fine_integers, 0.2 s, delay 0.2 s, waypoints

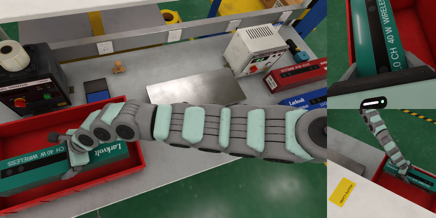R 811 -310 134, 57 -4 -82, -8 -100 0, 99. Base. Camera 620 -76 867, -26 -36 -90, -91 40 11
81121,-30997,13430,29729,-1162,9371,9868,0,0,0

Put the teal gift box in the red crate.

81205,-31100,9932,29717,-1170,9393,8909,-41,1,-3
